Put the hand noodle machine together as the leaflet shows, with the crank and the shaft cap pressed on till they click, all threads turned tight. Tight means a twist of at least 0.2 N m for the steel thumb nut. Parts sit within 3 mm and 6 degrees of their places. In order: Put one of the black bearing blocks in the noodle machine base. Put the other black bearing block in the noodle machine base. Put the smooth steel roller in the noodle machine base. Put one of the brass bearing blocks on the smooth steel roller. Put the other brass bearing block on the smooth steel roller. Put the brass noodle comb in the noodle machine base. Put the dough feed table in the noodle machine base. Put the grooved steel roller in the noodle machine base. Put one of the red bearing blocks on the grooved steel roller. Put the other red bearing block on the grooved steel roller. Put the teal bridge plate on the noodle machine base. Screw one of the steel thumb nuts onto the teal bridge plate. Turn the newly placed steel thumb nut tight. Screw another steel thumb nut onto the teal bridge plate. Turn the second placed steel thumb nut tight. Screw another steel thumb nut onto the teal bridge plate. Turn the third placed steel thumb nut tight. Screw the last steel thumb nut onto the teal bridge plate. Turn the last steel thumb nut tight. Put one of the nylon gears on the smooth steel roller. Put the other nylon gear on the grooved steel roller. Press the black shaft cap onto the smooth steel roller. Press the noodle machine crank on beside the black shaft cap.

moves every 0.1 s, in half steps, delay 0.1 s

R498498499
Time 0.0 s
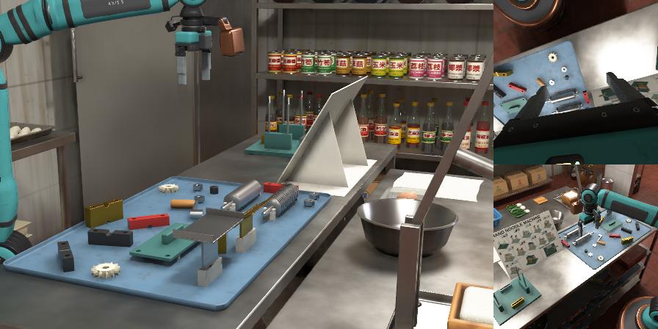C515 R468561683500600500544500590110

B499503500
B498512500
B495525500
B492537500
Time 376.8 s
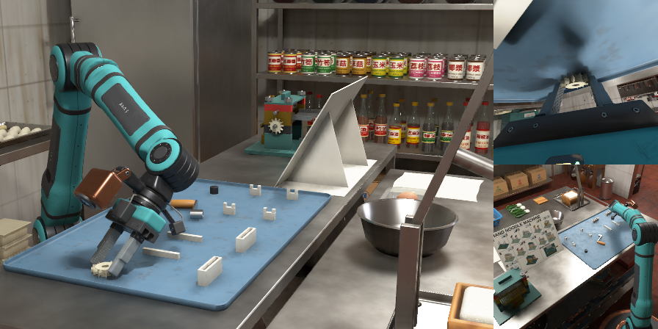C515 R439626527450571451570500429050

R527440582514500494500
R543454621522498491500
R552466648527498491500
R558480663532498490500
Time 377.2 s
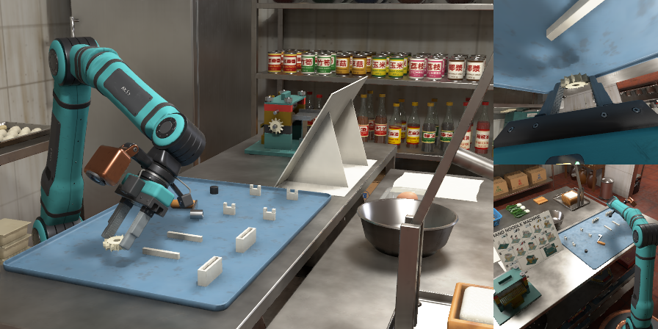C515 R444618540452576456571504429050

R559484668533500488500
R560486671533500488500
R559486673533498488500
R559486673533498488500
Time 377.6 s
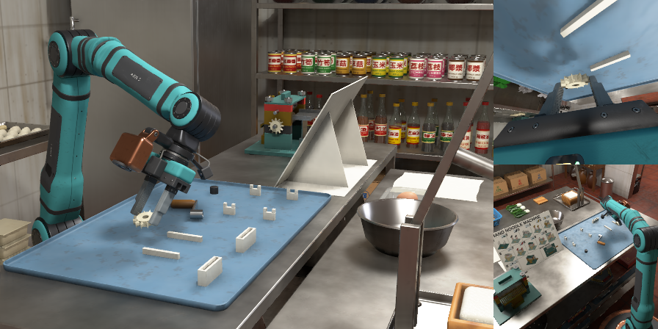C515 R453616567457585470572511431050

R559484673536498487500
R560484671536498487500
R562484672534498486500
R561484674534498486500
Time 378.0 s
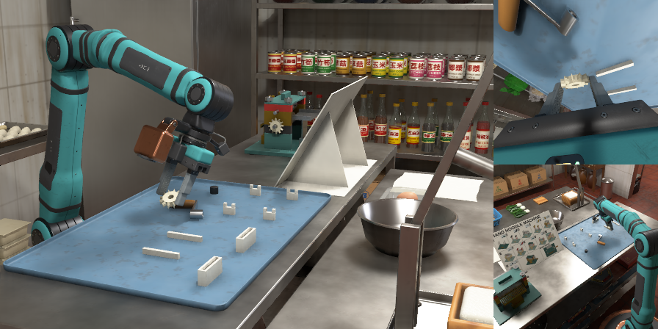C515 R463613594464592485574519435050

R561484674534498486500
R560482671534498486500
R560482671532498485500
R559482673532498485500
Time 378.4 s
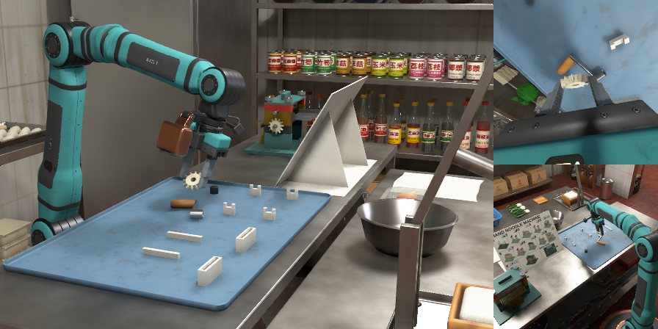C515 R473611621471596501576524440050

R561482674532498485500
R562482672534498486500
R560480671533498483500
R560480671533498483500
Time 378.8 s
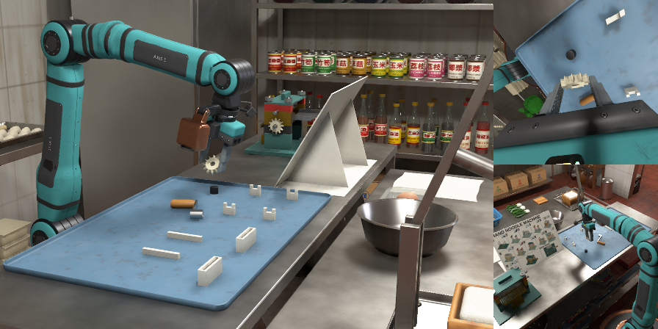C515 R483609649478596517579528446050

R560480671533498483500
R560480671533498483500
R560480671533498483500
R560478671533498483500
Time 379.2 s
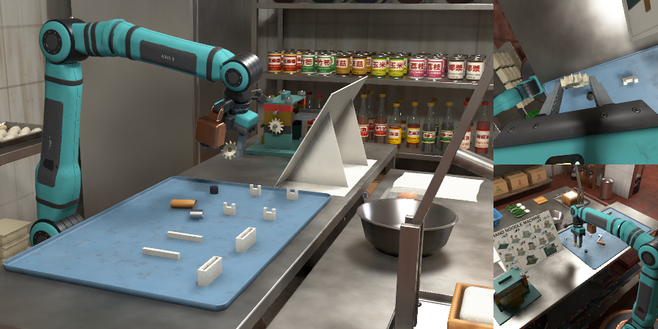C515 R493606676486593534583530452050

R560478671533498483500
R561478669532498483500
R561478669532500483500
R561478669532500483500
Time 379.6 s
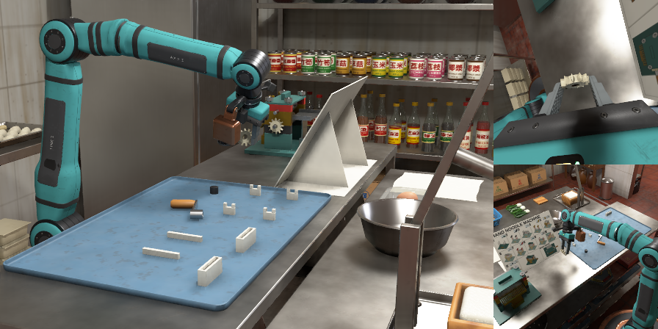C515 R502603703493587549586530459050

R560478671532500483500
R561478669532500483500
R559478668532500483500
R557478660529500483500
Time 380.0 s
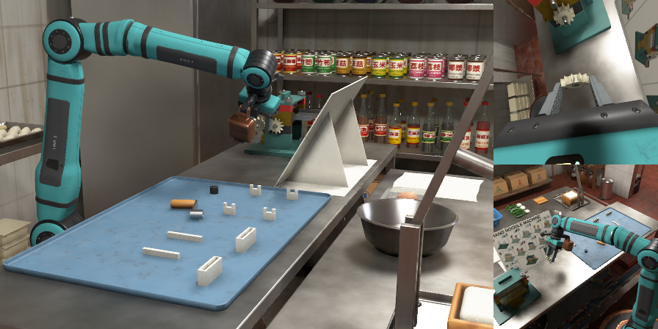C515 R512599730500578563589528464050

R552480651525500486500
R542484623519500490500
R531490593
R519494555
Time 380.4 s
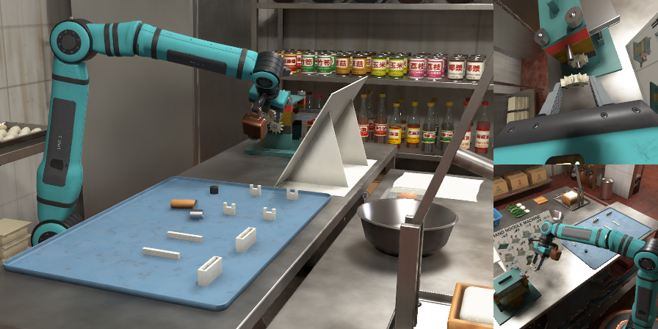C515 R521597754505569572591526468050

hold
hold
R499498502
hold
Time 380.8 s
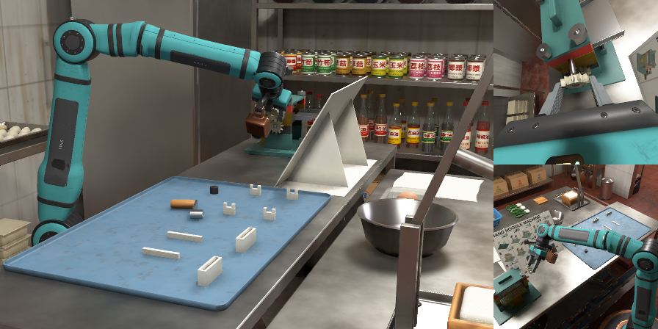C515 R523597759506568573591526468050

hold
hold
hold
R495498497
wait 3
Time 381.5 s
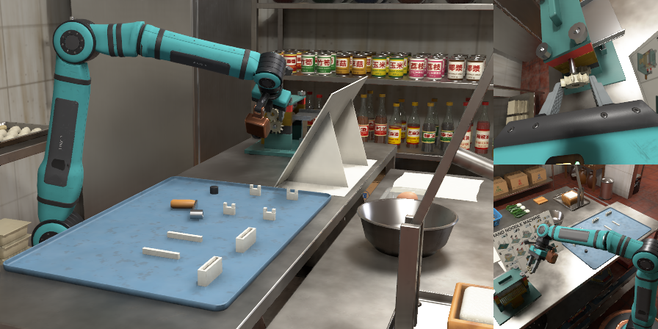C515 R522597759506568573591526468050

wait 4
R501494503
R504492509
R506492514
R506494519
R507496526
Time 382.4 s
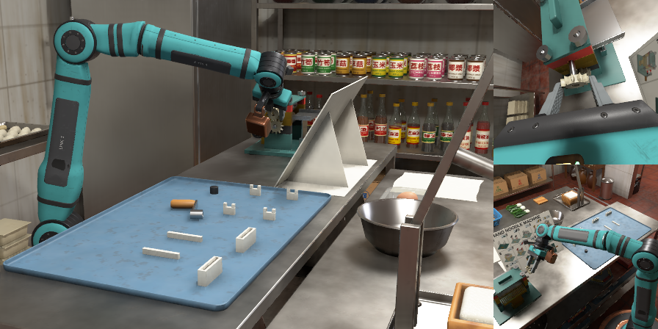C515 R523596760506568573591526468050

R509496531
R509494534
R510494532
R505494521
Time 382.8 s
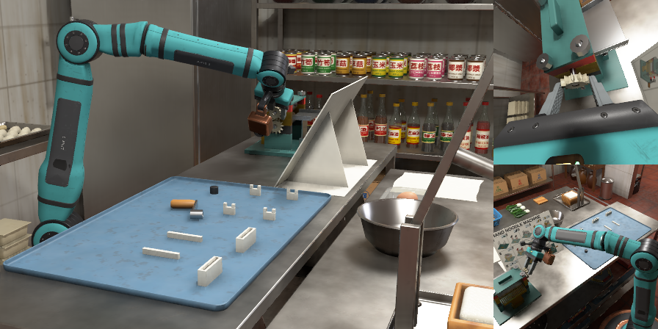C515 R525597764505569573591526468050

hold
hold
hold
hold
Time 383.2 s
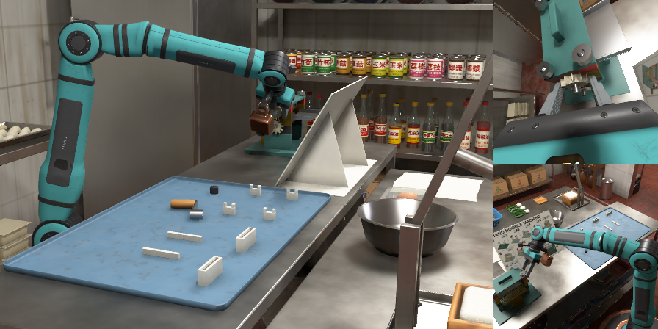C515 R525597767506568573591526468050

R498494499501500498510
R498494499501500498507
hold
hold
hold
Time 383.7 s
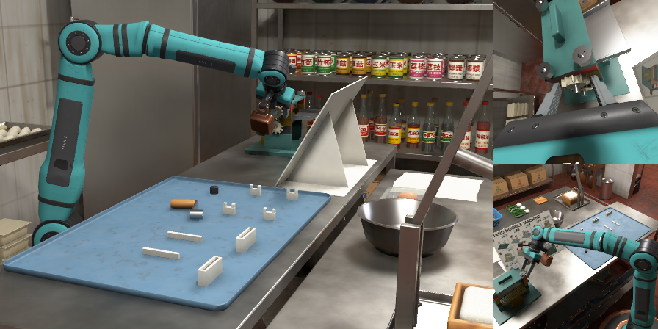C515 R526596767506568573591526468057

hold
R490496477
R480498451498500499500
R465502415488498496500
R453508386474494493496
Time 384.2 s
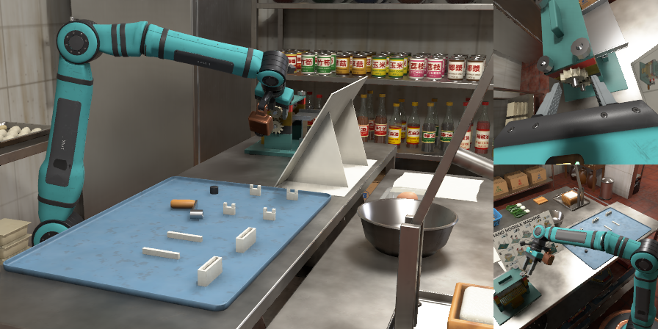C515 R524596763506568573591525468057

R445518359454490490500
R437524343438484486494
R433526333426480486500
R430526326421478486497
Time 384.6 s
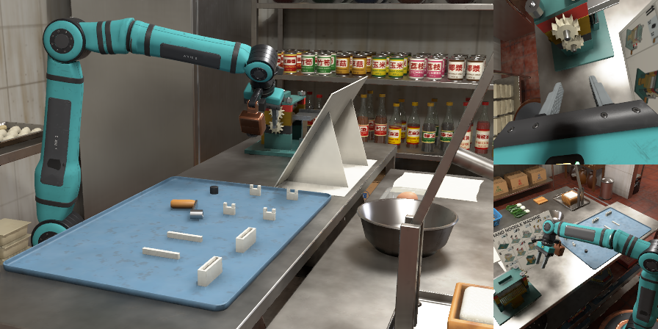C515 R516599741507584554594512469050

R430526326418478489500
R429522324417476491497
R429520324415476494500
R429518324416474497497
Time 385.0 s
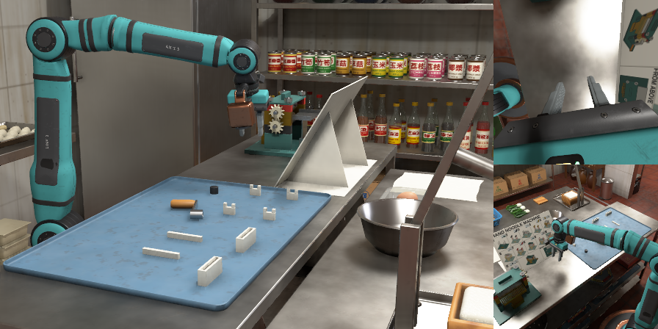C515 R505604713509599515598494481044

R431516325416476502500
R431512325415476503497
R431510325416476506500
R431510329417476509500
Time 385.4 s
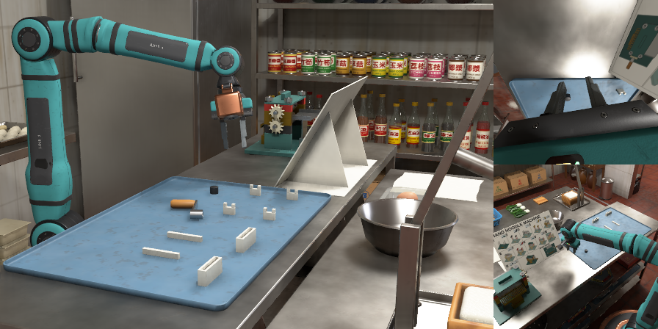C515 R494607684509595471599490498038

R435516343422480511500
R443524362431482512500
R461536406451488508500
R477544445470492505497
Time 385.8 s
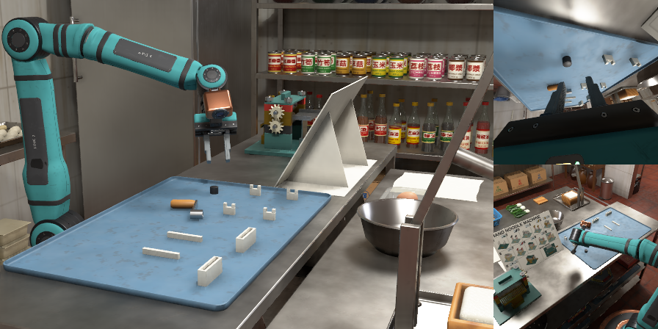C515 R484611659510577437599498512038

R489536478486496502497
R497522494
hold
hold
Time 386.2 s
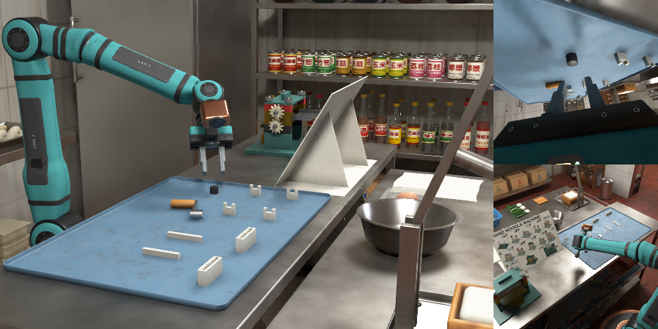C515 R482616655510571430599500515035

hold
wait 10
R499512502
R498528504
R498544504
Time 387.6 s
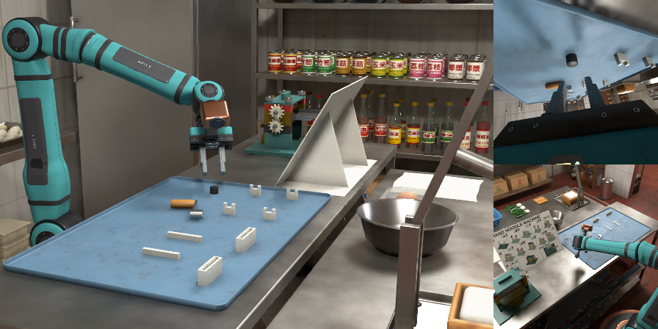C515 R482617655510571430599500515035

R499552502
R499546502
R499538502
R499522502
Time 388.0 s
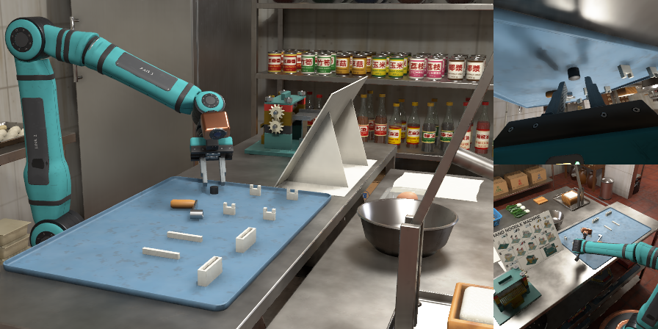C515 R482624655510571430599500515035

hold
hold
R497500501500500500465
hold
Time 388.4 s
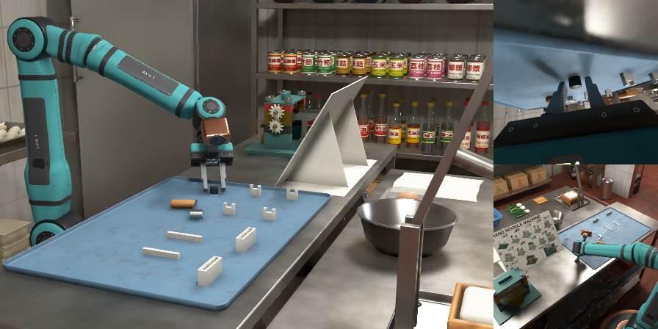C515 R482627655510571430599500515035

hold
hold
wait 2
R497478501
R501460507503502499500
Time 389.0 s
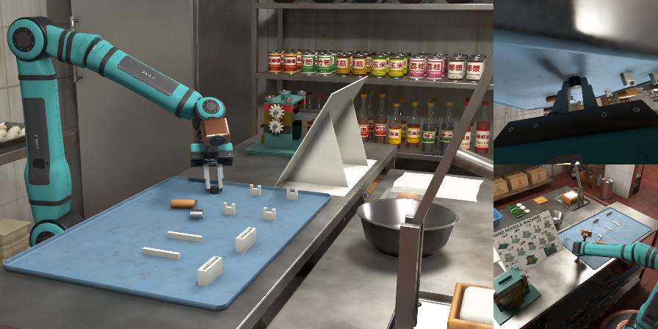C515 R482628655510571430599500515021

R514444534516504495500
R528444568532506490500
R541456607552508486500
R554470636565510484500
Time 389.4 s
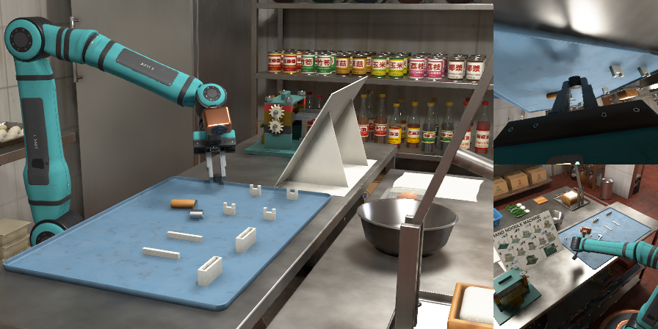C515 R485620662511577437599496512021

R560480653574512484500
R566484660575512485500
R565484662579514487500
R566482665579514487500
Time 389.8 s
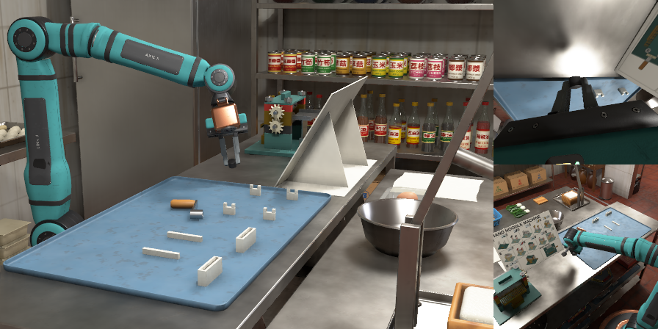C515 R495617685515594470599485501021

R564480664580516489500
R563478665581514492500
R564476664581514495500
R564474664581514497500
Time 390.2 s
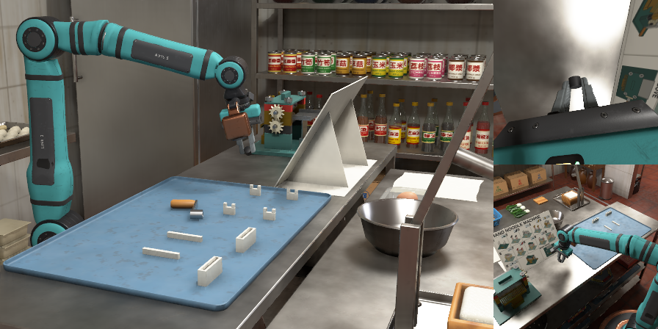C515 R505614712519598510597482485021

R562472663580514498500
R561470660579514500500
R559470652573512502500
R553474640563510504500
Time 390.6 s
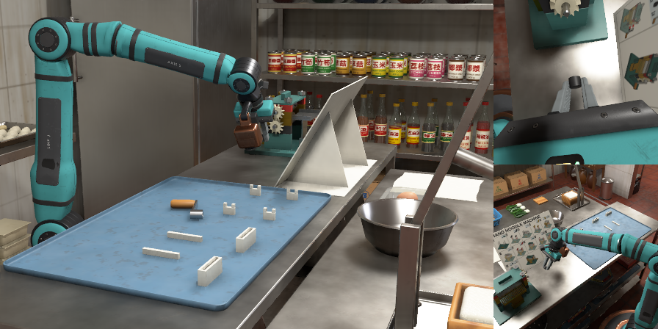C515 R515611738522585548596491472021

R542482614544506502500
R530488585
R516492551512502499500
R508496524
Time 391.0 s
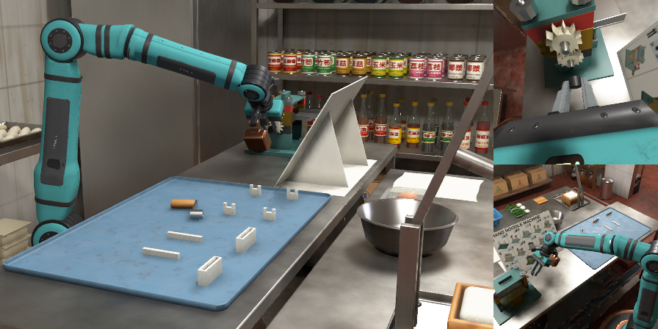C515 R522608756523572566595500468021

hold
hold
hold
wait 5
R496496498
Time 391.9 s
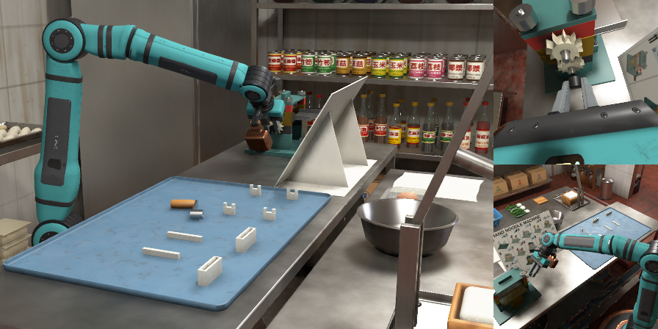C515 R523608758523571567594500467021

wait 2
R495496504
R495498509
R497498514
R501498516
R503496515
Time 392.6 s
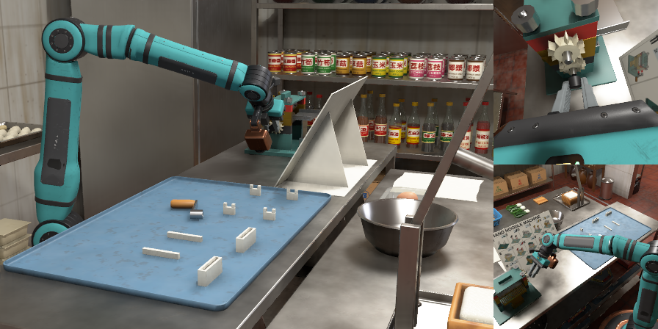C515 R523608759523571567594500467021

R503496515
hold
hold
hold
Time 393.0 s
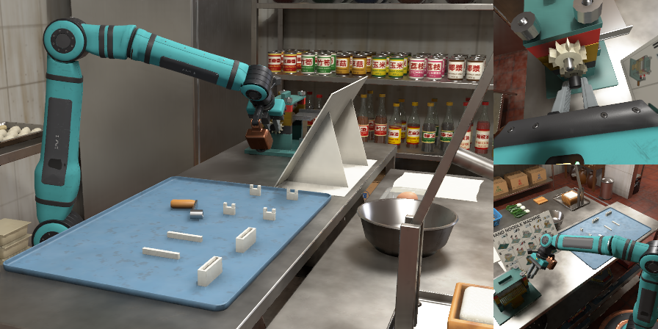C515 R524608762523571567594500467021

hold
R501498507
R502498514
R504498518
R504496518
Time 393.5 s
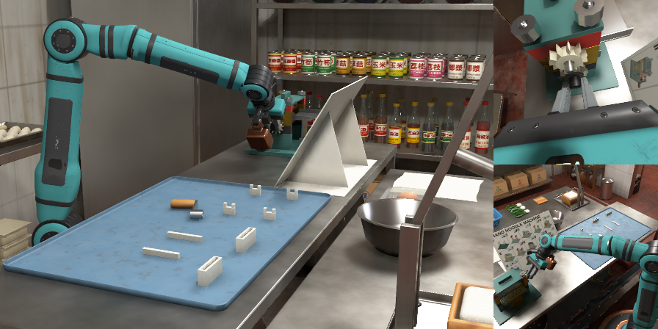C515 R524608763523571567594500467021

hold
hold
R496496503
R496496495
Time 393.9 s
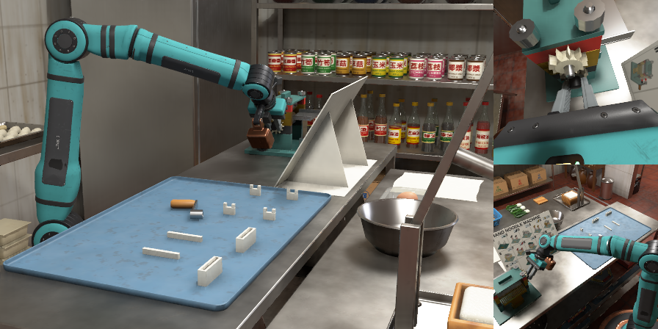C515 R524608764523571566594500467021

R494498490
R493496487
R492496489
hold
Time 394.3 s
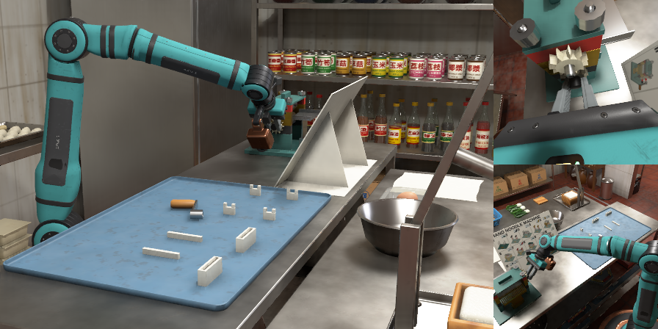C515 R524608764524571567594500467021

hold
R496496500
R498496504
R498496504
R498496504500500500510
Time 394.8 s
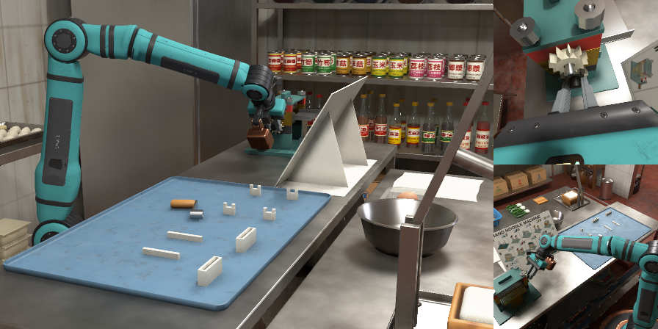C515 R524608763524571567594500467021

R497496501500500500509
R497496501
hold
R498498499
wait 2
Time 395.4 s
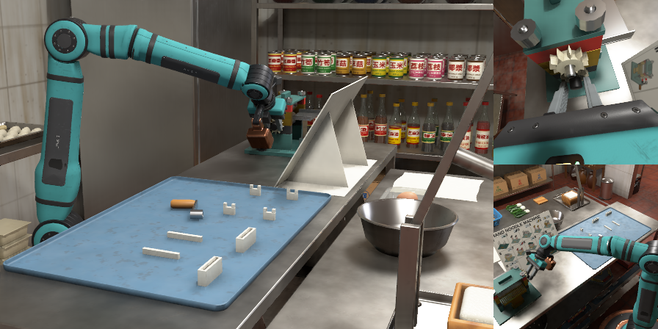C515 R524608764523571567594500467030

R498498499500500500470
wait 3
R497498501
R498498504
R500498504
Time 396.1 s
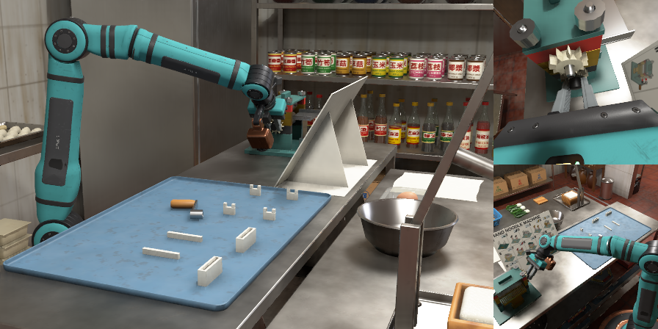C515 R524608764523571567594500467021

hold
R500498504
hold
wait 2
R499498502501500498510
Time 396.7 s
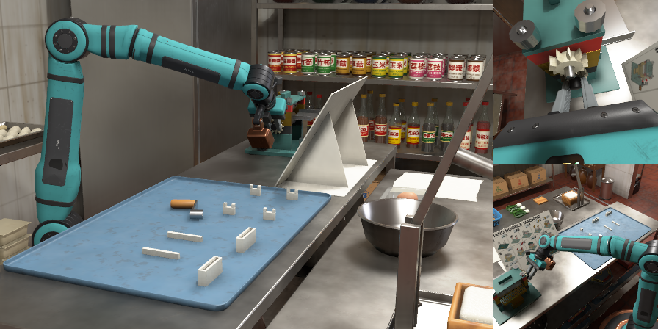C515 R525608764523571567594500467021

R497498501501500498509
hold
hold
hold
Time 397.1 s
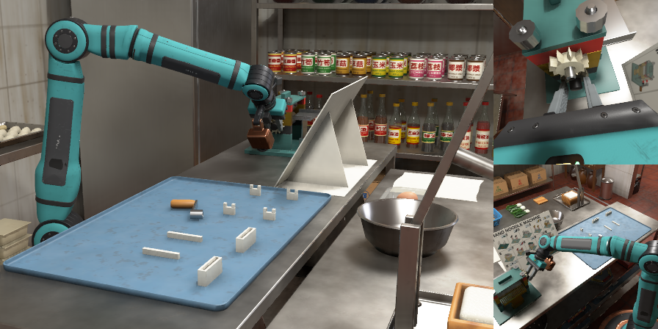C515 R525608765524571567594500467030

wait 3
R490498479
R483498455
R472496420496494495500
R463496393488488492500
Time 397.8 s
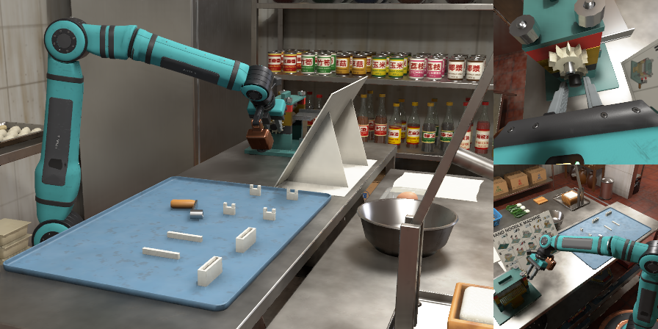C515 R524608762524571567594500467030

R456498367481476485500
R451502351473466479500
R449502341467458476500
R447500337464456474500
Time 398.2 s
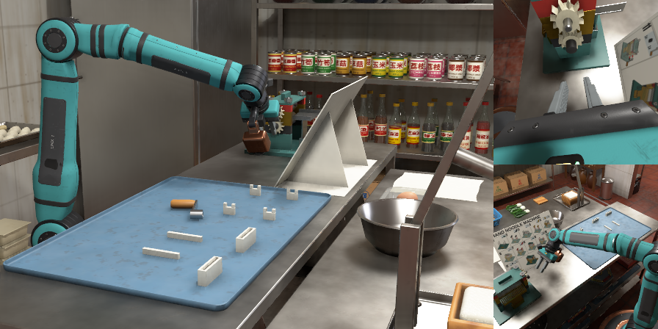C515 R518608743522574563597490478030

R447500337464454474500
R447502337463452476503
R448502336465450477500
R448502336465448480500
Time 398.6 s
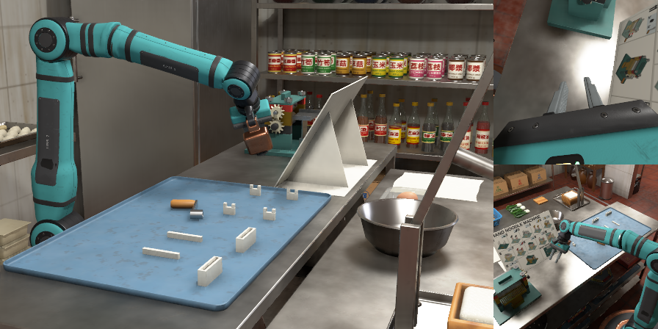C515 R510608716519583553596474506033

R448500336466446483500
R448500336465446484500
R449500334465446484500
R446500335466446487500
